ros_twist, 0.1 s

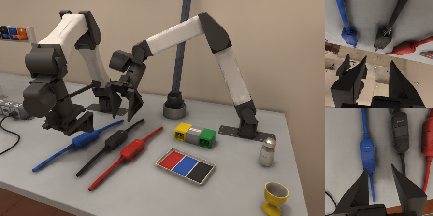R 345 -191 79, -20 4 -98, 9 100 2, 56. L 244 -112 83, 78 -6 -62, 5 100 -4, 56. Camera 862 268 445, -85 -32 -42, -35 94 0

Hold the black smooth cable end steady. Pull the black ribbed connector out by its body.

right_twist: {linear: {x: -0.021, y: 0.059, z: -0.009}, angular: {x: -0.05, y: 0.04, z: 0.04}}
right_gripper: {position: 0.056}
left_twist: {linear: {x: 0.004, y: -0.019, z: -0.028}, angular: {x: 0.00, y: -0.01, z: -0.05}}
left_gripper: {position: 0.056}
